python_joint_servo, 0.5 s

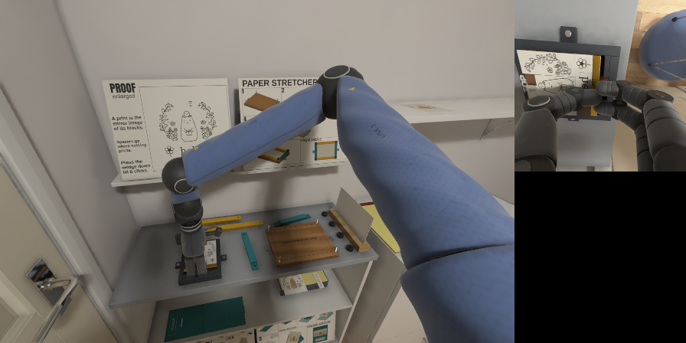R joints 110 16 -115 116 -64 9 12, 630 36 41, 1 1 -100, -100 7 -1, 0, tips 0 -9 157, 15 3 157, -15 2 157. Torso joints 597. Base. Head -16 28. Camera 145 -28 641, 85 -24 -47, -27 -96 0
arm.servo_j([1.924, 0.274, -2.013, 2.019, -1.118, 0.148, 0.207])
arm.gripper.move(0.000)
arm.move_thumb(0.000, -0.009, 0.157)
arm.move_index(0.015, 0.003, 0.157)
arm.move_middle(-0.015, 0.002, 0.157)
torso.move(0.597)
base.move(0.000, 0.000, 0.000)
head.move(-0.271, 0.485)

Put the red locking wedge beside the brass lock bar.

arm.servo_j([1.946, 0.282, -1.993, 2.037, -1.133, 0.172, 0.220])
arm.move_thumb(0.000, -0.017, 0.165)
arm.move_index(0.015, 0.013, 0.165)
arm.move_middle(-0.015, 0.014, 0.167)
